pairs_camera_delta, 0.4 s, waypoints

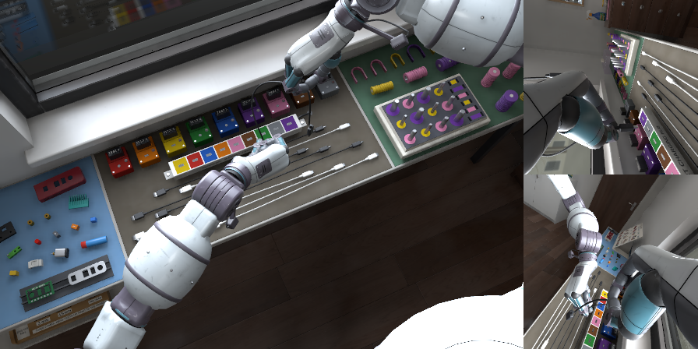R 89 -180 1051, -9 42 91, -91 34 -24, 0, tips 23 49 134, 28 65 136, 9 56 79. L 9 -76 1247, -8 -48 88, -96 27 6, 0, tips 20 -48 154, 25 -65 155, 8 -54 84. Base. Camera 1299, 0 -37 -93

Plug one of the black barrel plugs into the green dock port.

R: position x=-45 y=-12 z=+43 rotation rx=-1.8 ry=-4.5 rz=+1.2 thumb thumb_x=+3 thumb_y=+11 thumb_z=-7 index index_x=+2 index_y=-11 index_z=-7 middle middle_x=+0 middle_y=+0 middle_z=-1 | L: position x=-96 y=-12 z=-19 rotation rx=+2.1 ry=-4.5 rz=-8.5 thumb thumb_x=+2 thumb_y=-9 thumb_z=-3 index index_x=+2 index_y=+9 index_z=-3 middle middle_x=+0 middle_y=-1 middle_z=-4 | base forward=+0 left=+0 turn_left=+0.0
